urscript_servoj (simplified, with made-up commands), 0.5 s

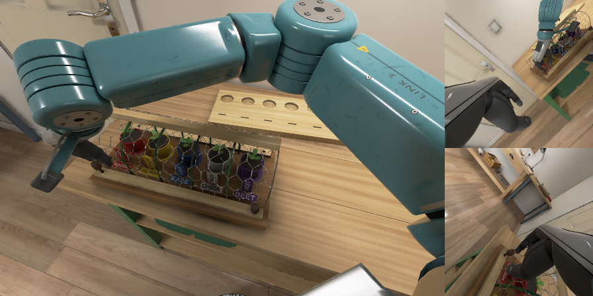R joints 113 1 -91 96 64 -70 49, 498 131 96, 13 -11 -98, 65 76 0, 16, tips 15 26 124, 16 70 126, 7 43 74. L joints 116 84 -64 107 111 -88 -11, 448 382 239, 0 0 -100, -77 64 0, 15, tips 15 -25 124, 15 -68 125, 6 -43 74. Torso joints 172. Base. Head -20 50. Camera 202 -26 399, 60 -22 -77, -34 -94 0
right: servoj([1.9809, 0.0166, -1.5823, 1.6750, 1.1243, -1.2184, 0.8468])
right: rq_move(211)
right: set_thumb([0.015, 0.026, 0.124])
right: set_index([0.016, 0.070, 0.126])
right: set_middle([0.007, 0.043, 0.074])
left: servoj([2.0175, 1.4725, -1.1173, 1.8684, 1.9382, -1.5398, -0.1859])
left: rq_move(215)
left: set_thumb([0.015, -0.025, 0.124])
left: set_index([0.015, -0.068, 0.125])
left: set_middle([0.006, -0.043, 0.074])
set_torso([0.172])
set_base([0.000, 0.000, 0.0000])
set_head([-0.3504, 0.8742])

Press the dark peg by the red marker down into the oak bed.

right: servoj([1.9587, 0.0063, -1.5989, 1.6646, 1.0999, -1.2066, 0.8535])
right: rq_move(214)
right: set_index([0.016, 0.068, 0.126])
right: set_middle([0.007, 0.043, 0.073])
left: servoj([2.0159, 1.4731, -1.1184, 1.8695, 1.9377, -1.5380, -0.1861])
left: rq_move(214)
left: set_thumb([0.016, -0.026, 0.124])
left: set_index([0.016, -0.068, 0.126])
set_head([-0.3483, 0.8736])
